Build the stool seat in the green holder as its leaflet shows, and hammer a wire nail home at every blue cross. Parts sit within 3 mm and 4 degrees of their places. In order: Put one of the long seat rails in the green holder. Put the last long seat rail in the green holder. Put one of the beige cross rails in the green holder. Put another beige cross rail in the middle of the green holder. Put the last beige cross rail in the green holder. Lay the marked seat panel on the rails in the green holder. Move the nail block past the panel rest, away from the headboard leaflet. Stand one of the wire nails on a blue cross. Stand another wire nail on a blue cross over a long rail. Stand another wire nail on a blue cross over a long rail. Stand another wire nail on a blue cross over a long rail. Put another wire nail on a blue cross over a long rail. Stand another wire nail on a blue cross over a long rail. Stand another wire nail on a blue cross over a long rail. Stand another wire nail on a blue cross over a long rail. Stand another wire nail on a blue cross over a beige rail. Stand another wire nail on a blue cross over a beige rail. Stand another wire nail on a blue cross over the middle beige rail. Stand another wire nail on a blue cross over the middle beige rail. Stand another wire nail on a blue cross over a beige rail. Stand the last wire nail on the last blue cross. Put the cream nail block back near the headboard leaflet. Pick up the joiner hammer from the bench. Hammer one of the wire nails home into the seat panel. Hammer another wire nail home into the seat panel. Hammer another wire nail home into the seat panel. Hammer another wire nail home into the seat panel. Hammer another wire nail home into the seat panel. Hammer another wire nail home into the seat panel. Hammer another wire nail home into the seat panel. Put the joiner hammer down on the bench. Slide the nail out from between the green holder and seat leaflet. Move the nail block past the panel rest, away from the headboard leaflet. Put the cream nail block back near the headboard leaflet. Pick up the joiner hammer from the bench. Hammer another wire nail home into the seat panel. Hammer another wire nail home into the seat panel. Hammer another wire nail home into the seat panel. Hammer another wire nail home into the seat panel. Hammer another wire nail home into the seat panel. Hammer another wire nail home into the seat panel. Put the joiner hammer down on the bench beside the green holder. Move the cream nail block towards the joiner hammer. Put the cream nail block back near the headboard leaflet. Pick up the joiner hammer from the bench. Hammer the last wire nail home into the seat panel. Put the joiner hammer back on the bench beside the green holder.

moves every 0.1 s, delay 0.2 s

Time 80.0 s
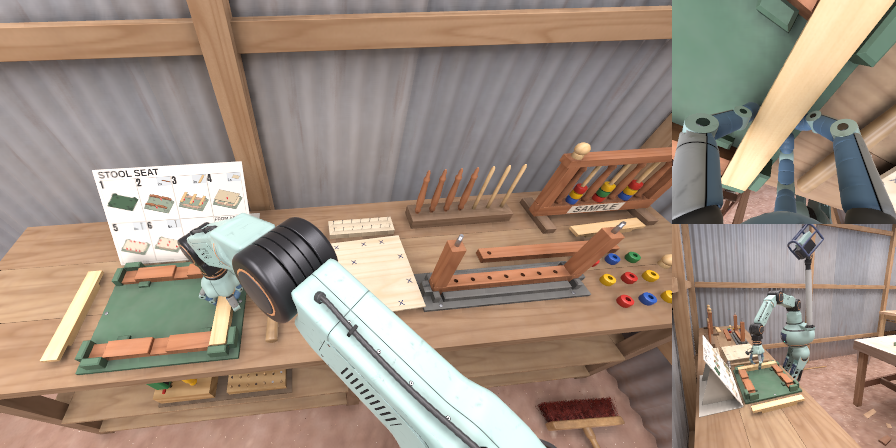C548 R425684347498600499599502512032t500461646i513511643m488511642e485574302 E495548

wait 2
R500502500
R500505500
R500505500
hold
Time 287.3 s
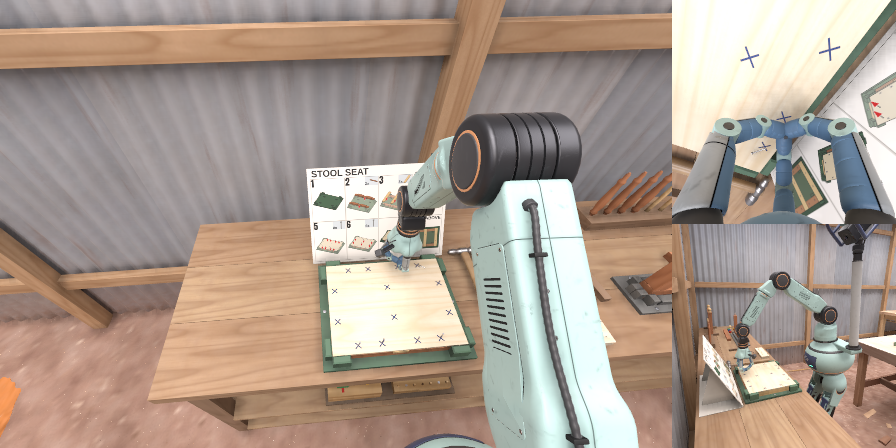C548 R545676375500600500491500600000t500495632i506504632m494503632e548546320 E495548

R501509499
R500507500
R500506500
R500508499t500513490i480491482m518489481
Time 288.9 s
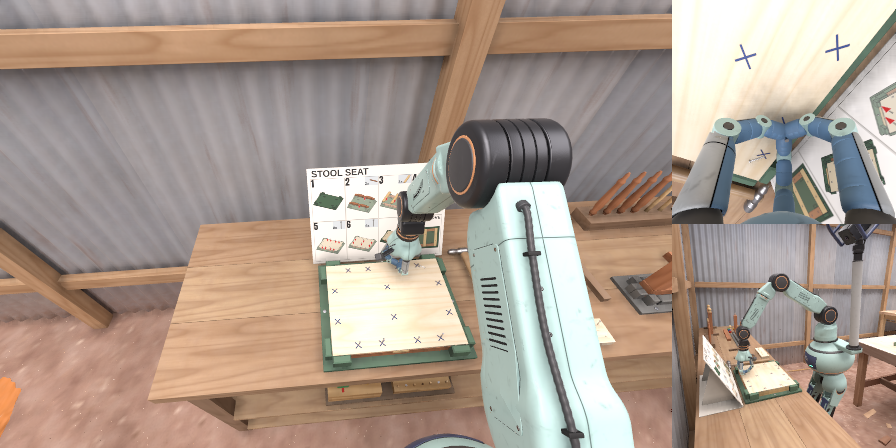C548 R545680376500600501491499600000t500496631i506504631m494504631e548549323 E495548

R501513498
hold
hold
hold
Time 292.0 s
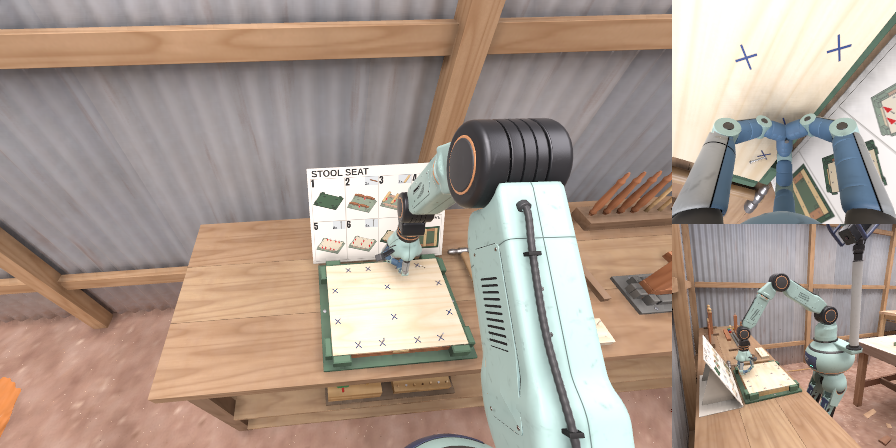C548 R545681376500600502491498600000t500496630i506505630m494504630e548549323 E495548

hold
hold
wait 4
R501518497
hold
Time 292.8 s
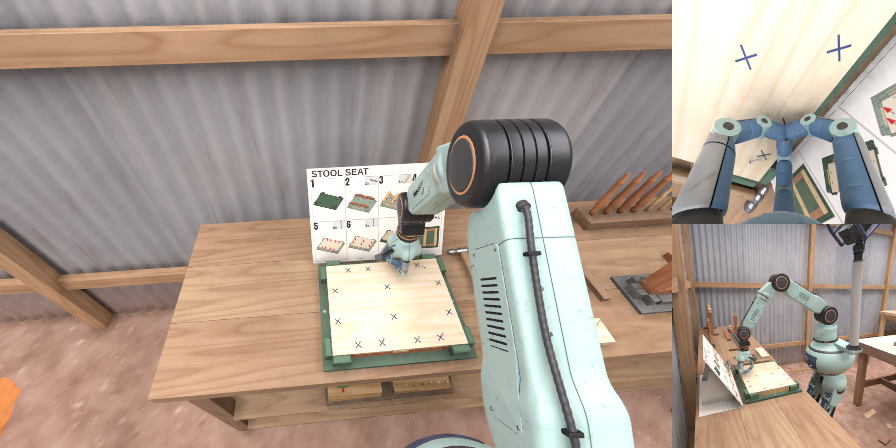C548 R545681376500600502491498600000t500496630i506505630m494504630e548549323 E495548

hold
Rt500515488i477486478m522487480
Ri476488476
R501512496
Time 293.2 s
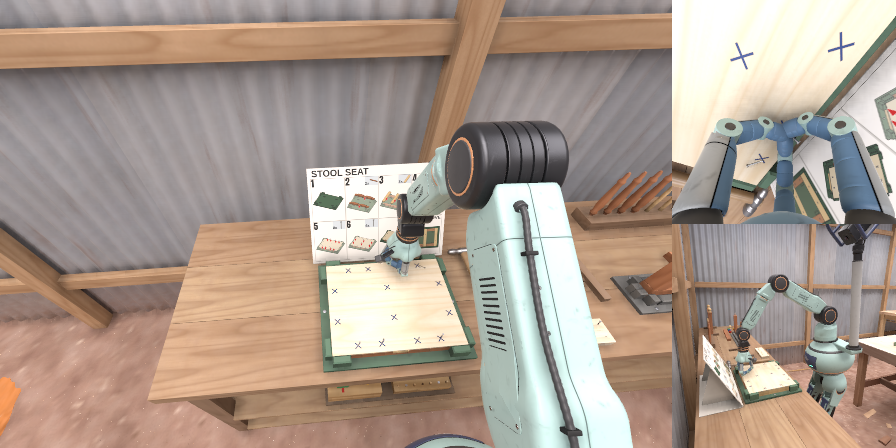C548 R545682375500600501491499600000t500498629i507501631m495505629e548550323 E495548

hold
hold
hold
hold
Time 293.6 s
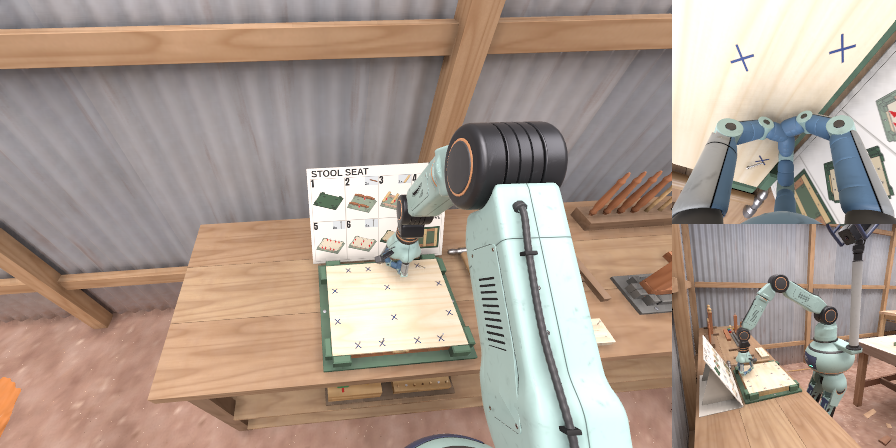C548 R545683375500600501491499600000t500498629i507500631m496505628e548550323 E495548

hold
R500508498
R500505498
R500503499
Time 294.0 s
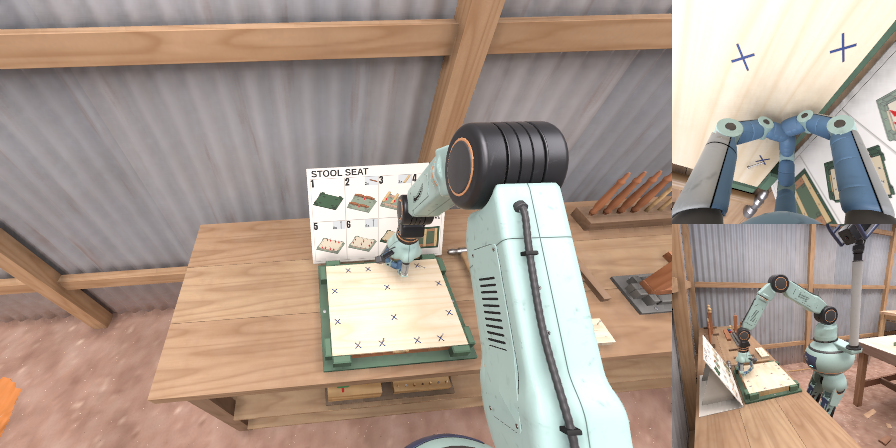C548 R545683375499600501491499600000t500498629i508500631m496506629e548550323 E495548

R499500499
R499497500
R499494501t500514488i475491477m518485481
R500489500t500511492i479493483m514487487
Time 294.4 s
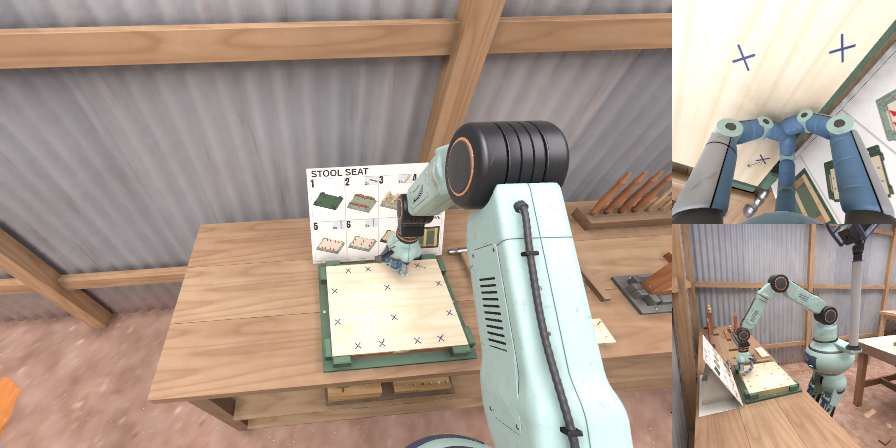C548 R545682375500600500491500600000t500498630i509500632m497506629e548550323 E495548

R500486500t500507495i483496488m510489492
R500485499t500506496i485497490m508490494
R500486499m509490493
R500491500
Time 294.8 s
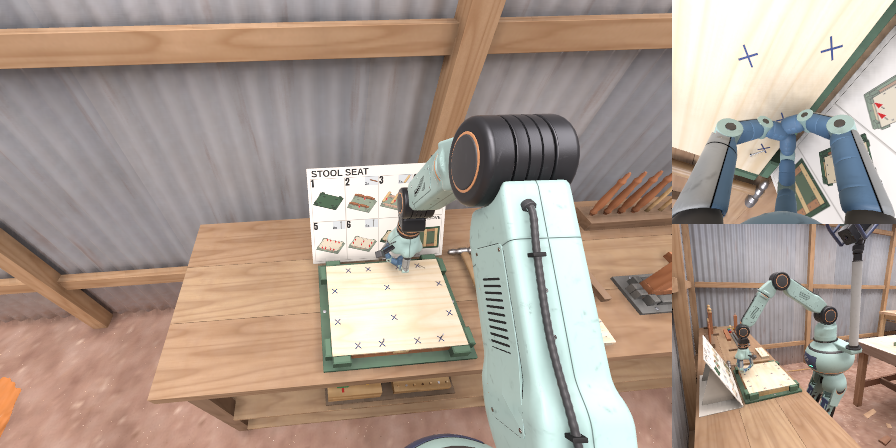C548 R545678375500600500491500600000t500497631i509500633m497507630e548547321 E495548

hold
Rt500508494i484496488
hold
hold
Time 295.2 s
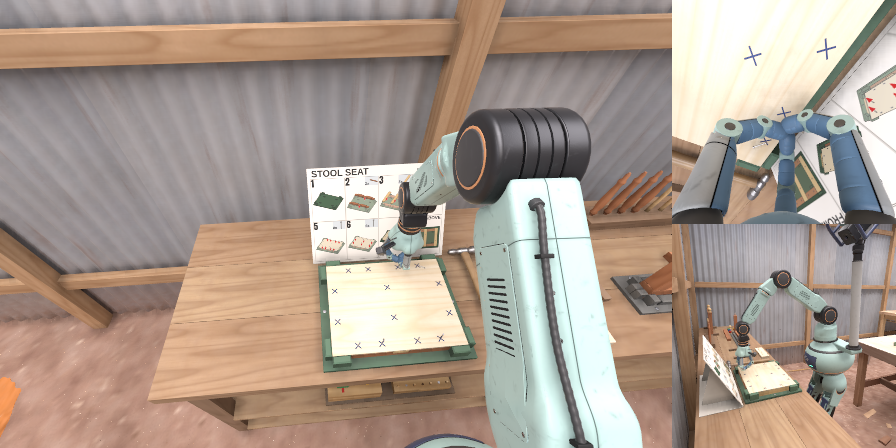C548 R545674375500600500491500600000t500496631i509500633m497506631e548544319 E495548

R500504498
R501507497
R501508496
R500508496
R500508496
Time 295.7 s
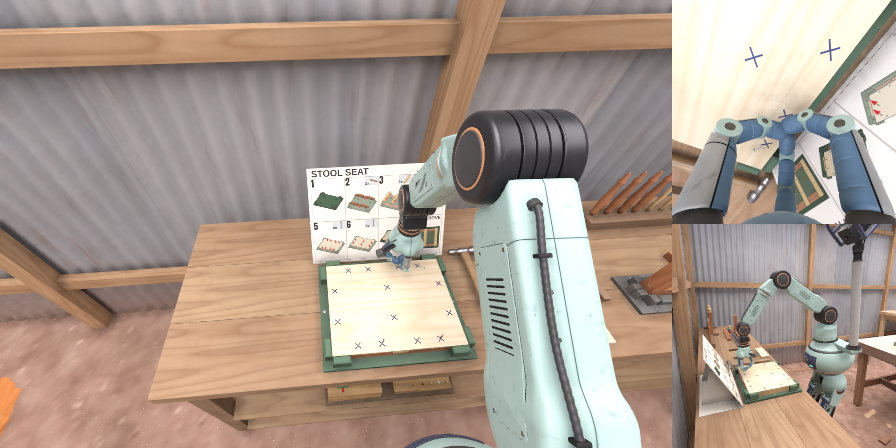C548 R545675374500600500491500600000t500496631i509500633m497506631e548545320 E495548

R500508496
R500507495
R500506495
R501503494
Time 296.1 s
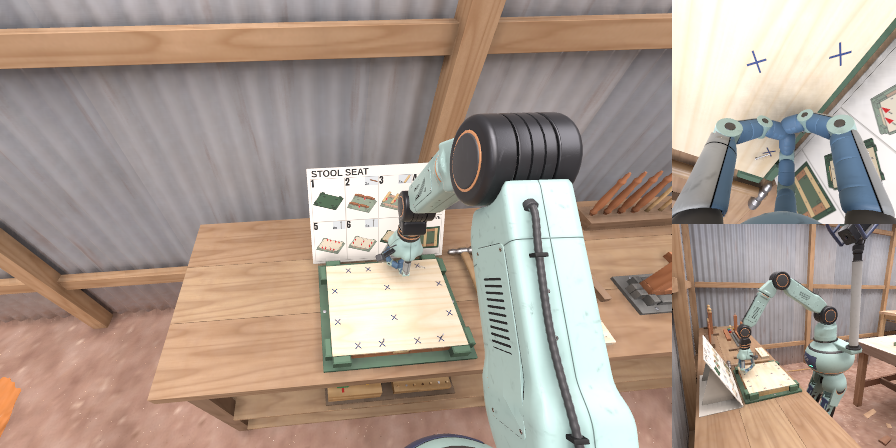C548 R545679373500600500491500600000t500496631i509500633m497506631e548546320 E495548

R501502492
R501501492
R501501492
R501501492
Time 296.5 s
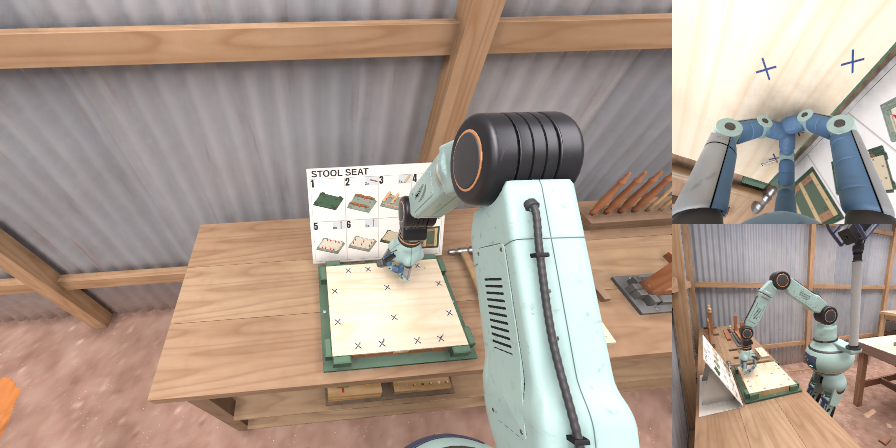C548 R546680370500600500491500600000t500496631i509500633m497506631e548546320 E495548

R500502493
R500503495
R500503498
R500502500
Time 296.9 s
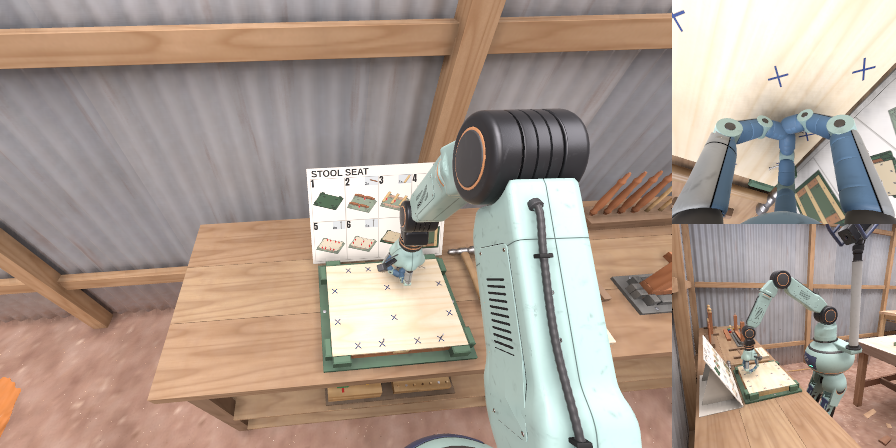C548 R546681367500600500491500600000t500496631i509500633m497506631e548545320 E495548

hold
hold
Rt500507495i486497490m508491493
Rt500505497i488499492m506493495
Rt500503498i490500494m504494497
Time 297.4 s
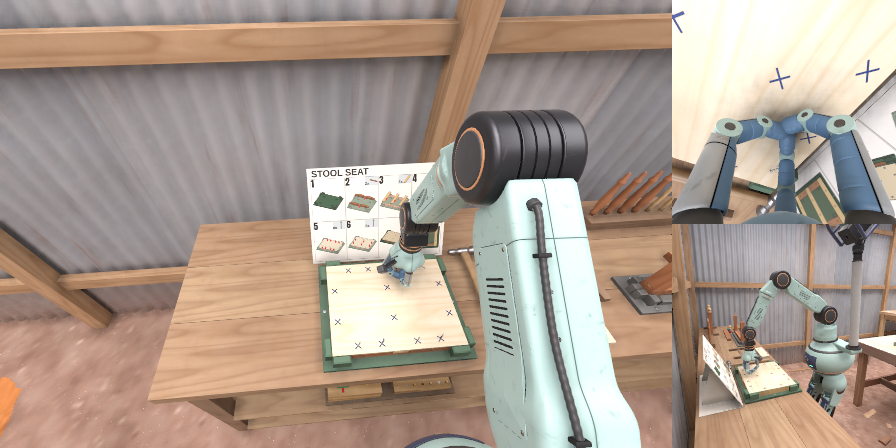C548 R546681366500600500491500600000t500496631i509500633m497506631e548545320 E495548

Rt500502499i491500495m503495498
Ri492501496m502495498
Rt500502499m502496498
hold
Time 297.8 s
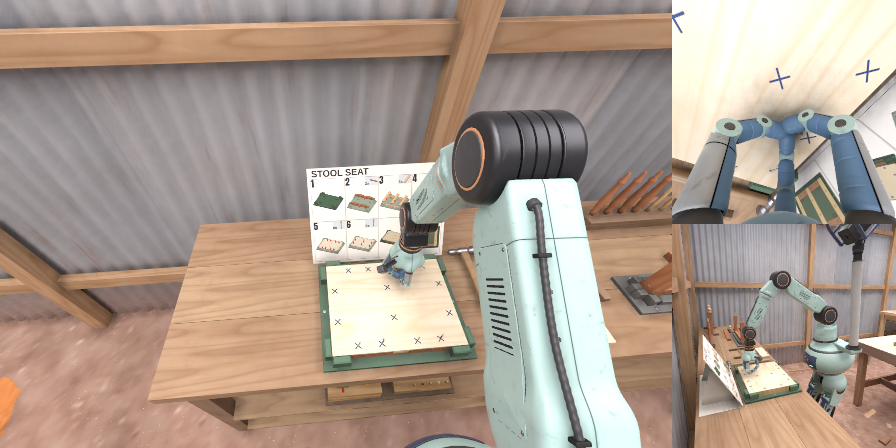C548 R546681366500600500491500600000t500496632i510500634m496506632e548545320 E495548

hold
Rt500501499i494500496m502496498
Rt500496499i498502497m497499499
Rt500491500i503505498m493501500
Rt500490501i504506499m492503501
Rt500493501i504505500
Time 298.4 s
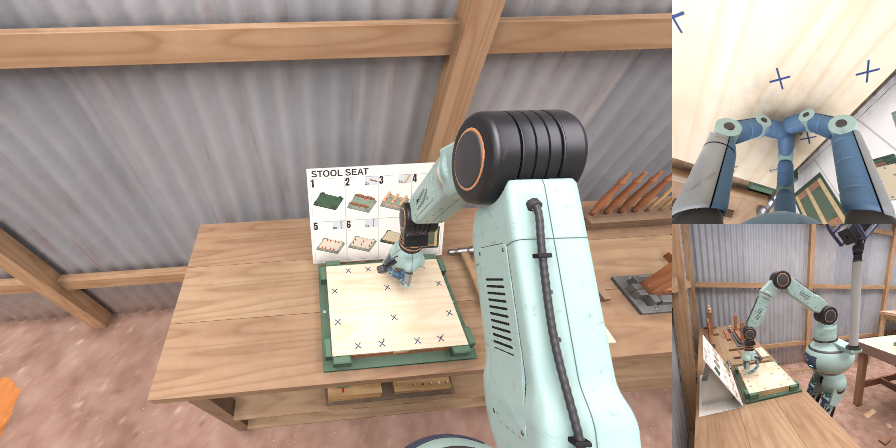C548 R546681366500600500491500600000t500494632i510501634m494505632e548545320 E495548

hold
hold
hold
hold
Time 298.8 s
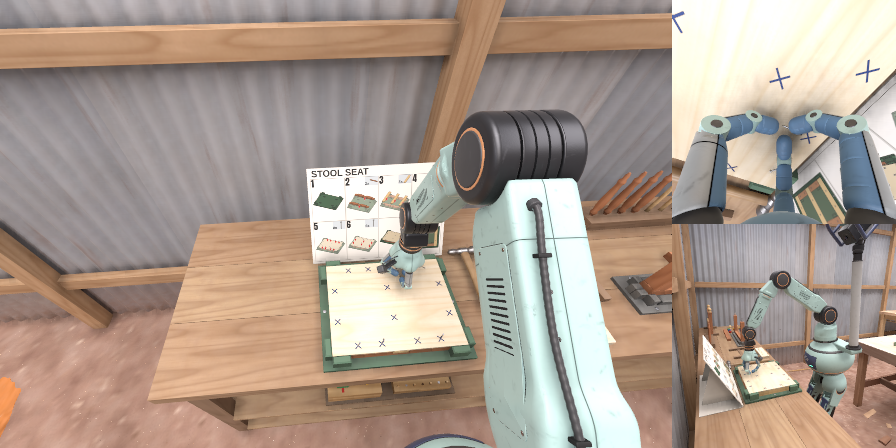C548 R546681366500600500491500600015t500485633i514508633m487508633e548545320 E495548

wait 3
R500491500
R500482500
R500475500
R500473499
R500476500
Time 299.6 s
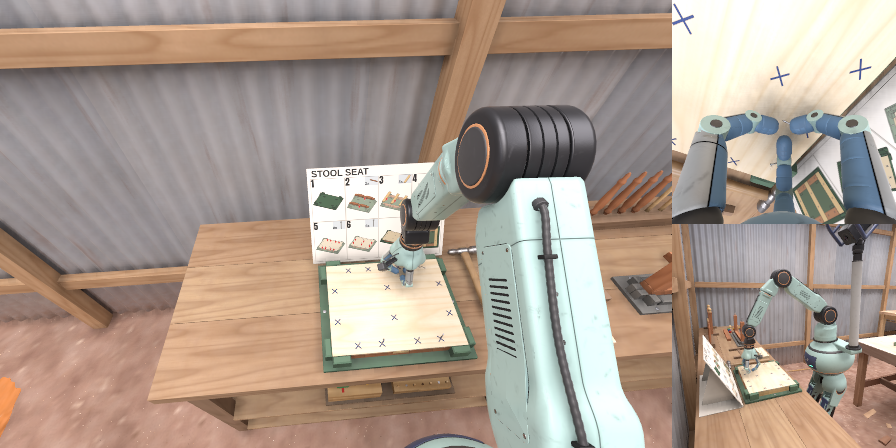C548 R546677366500600500491500600016t500485633i514508633m486508633e549542318 E495548

R500482500
R500490500
hold
hold
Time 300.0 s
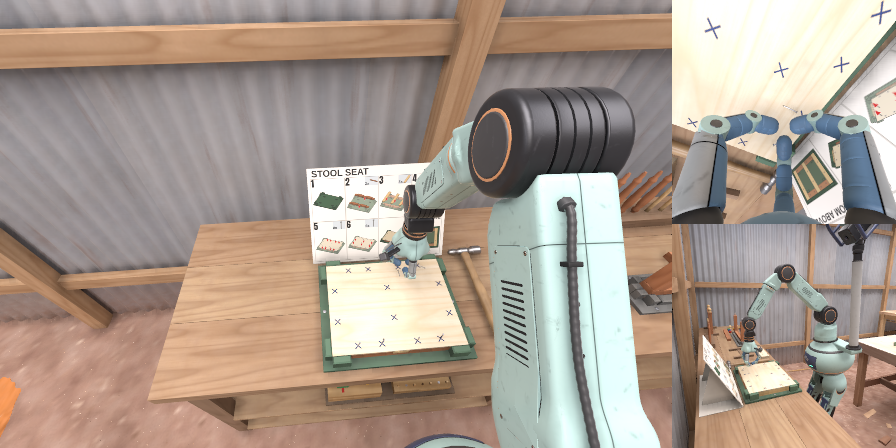C548 R546667366500600500491500600016t500485633i514508633m486508633e549536313 E495548

hold
hold
R500501501500506500500i499500500m501499500
R500503502500513500500
R499505504500519500500
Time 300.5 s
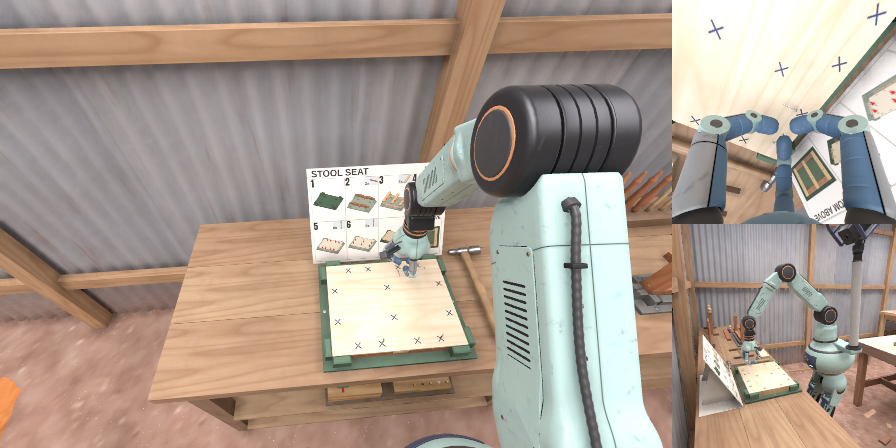C548 R546666366500600500492500600016t500485633i514508633m486508633e549535312 E495548

R499506505500524500500
R499506505500527500500
R499506505500528500500
R498506505500529500500
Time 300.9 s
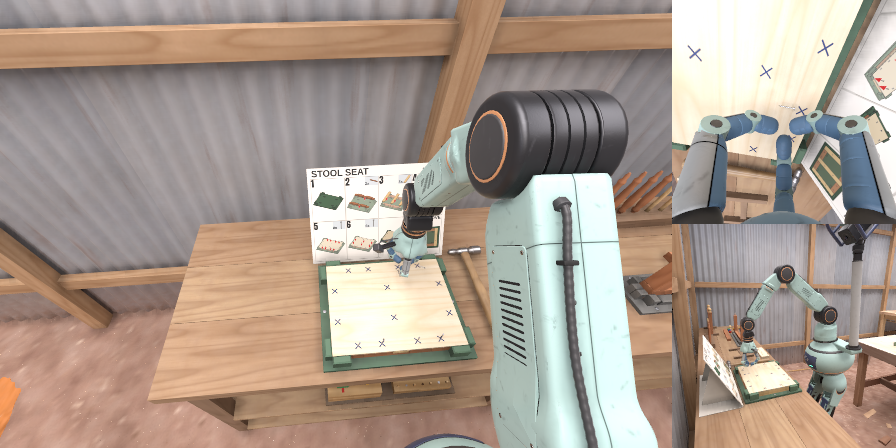C548 R546668368500600500518500598014t500484633i513508633m487507633e549537314 E495548

R498506506500529500500
R499506506501527500500
R499507504501524500500
R499510503500517500500
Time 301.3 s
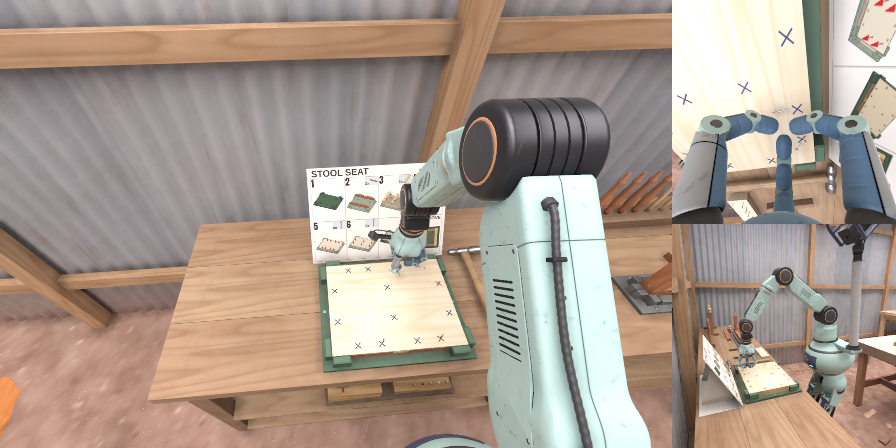C548 R545671370500600500558500581014t500484633i513508633m487507633e548540316 E495548

R500512502500509500500
R500508501500504500500
hold
hold
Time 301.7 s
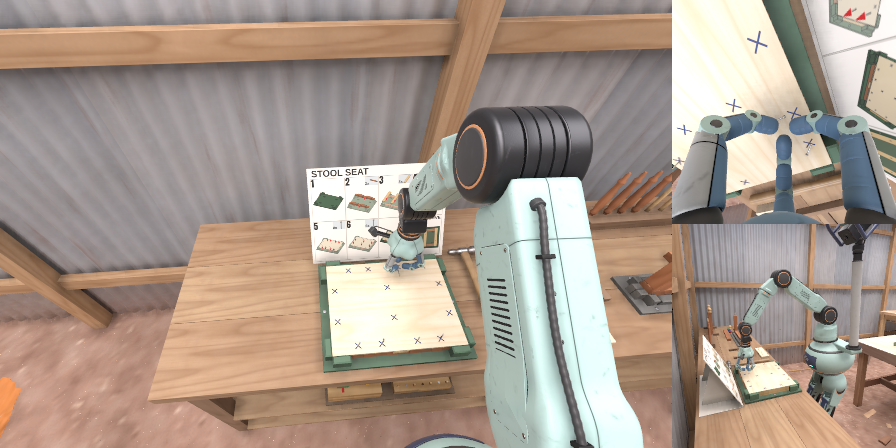C548 R545676372500600500578500563014t500484633i513508633m487507633e548543319 E495548

hold
hold
R500502500
R500504500
R500505500
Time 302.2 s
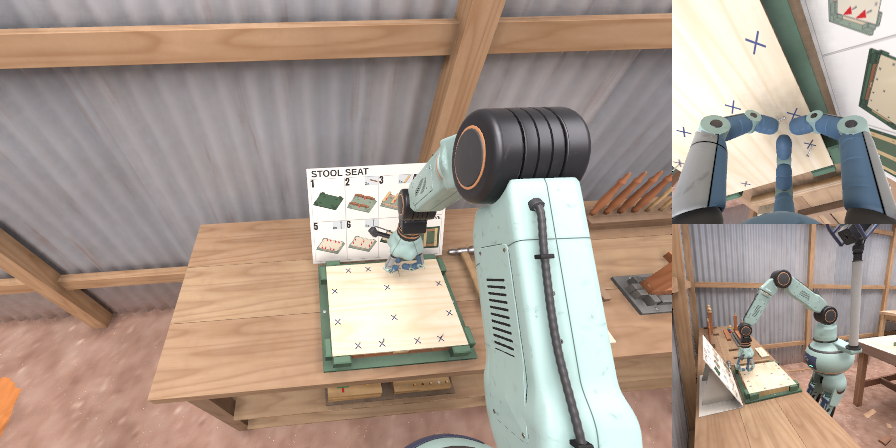C548 R545676372500600500578500562014t500484633i513508633m487507633e548544319 E495548

R500505500
R500506500
R500506500
R500506500
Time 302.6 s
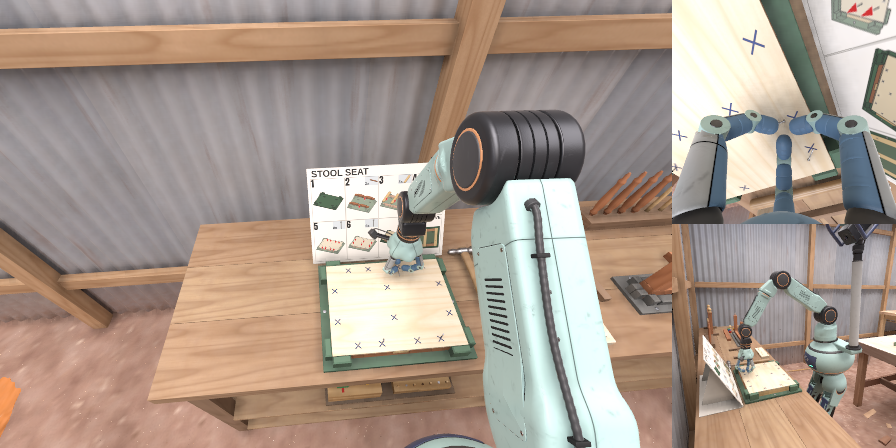C548 R545678372500600500578500562014t500484633i513508633m487507633e548545320 E495548

R500505501
R500505501
R500504500
R500504500
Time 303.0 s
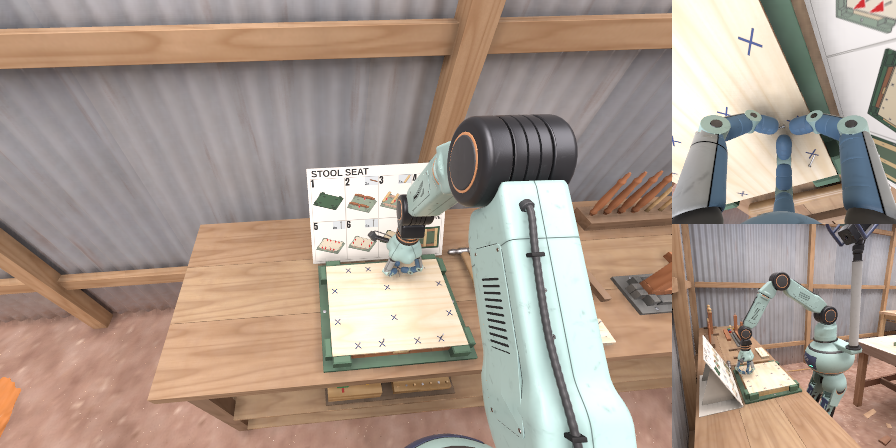C548 R545680372500600500578500562014t500484633i513508633m487507633e548547321 E495548

R500504500
R500504500
R500504500
R500500500t500501500
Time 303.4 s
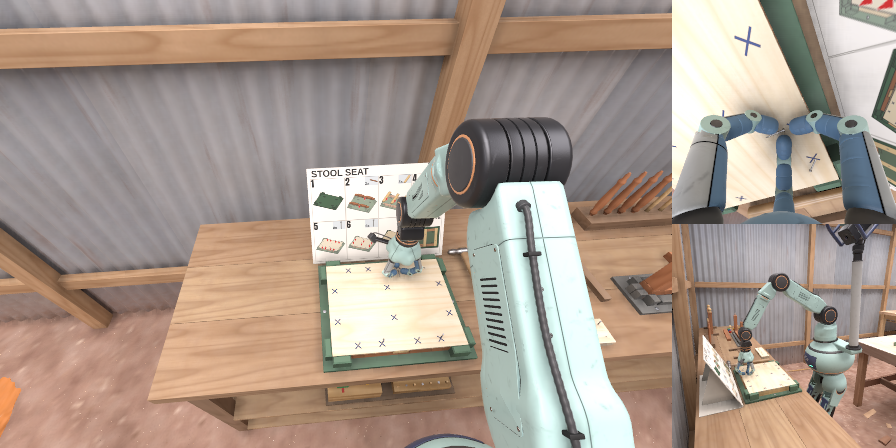C548 R545682372500600500578500562014t500484633i513508633m487507633e548548322 E495548

Rm499501500
hold
hold
hold
hold
